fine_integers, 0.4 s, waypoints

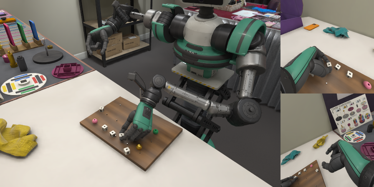R 492 -227 216, 54 61 -57, 75 -66 1, 18, tips 15 24 124, 15 70 125, 7 43 75, -10 40 66, -21 39 60. L 617 66 30, 52 -40 -76, -61 -79 0, 5, tips 15 -31 124, 16 -58 125, 6 -44 73, -10 -40 66, -21 -39 59. Camera 932 464 557, -58 -58 -57, -70 71 0
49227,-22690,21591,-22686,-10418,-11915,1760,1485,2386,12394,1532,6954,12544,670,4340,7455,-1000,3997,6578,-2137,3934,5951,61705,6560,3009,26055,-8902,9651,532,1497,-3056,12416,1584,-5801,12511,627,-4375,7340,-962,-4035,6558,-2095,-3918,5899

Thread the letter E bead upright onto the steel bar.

49231,-22693,21586,-22769,-10353,-11876,1810,1500,2387,12396,1491,6910,12536,667,4348,7474,-1003,4007,6529,-2070,3935,5971,60564,6434,7036,25234,-10262,9349,0,1584,-4160,12146,1785,-4796,12201,632,-4380,6824,-959,-4032,6129,-2000,-3920,5535
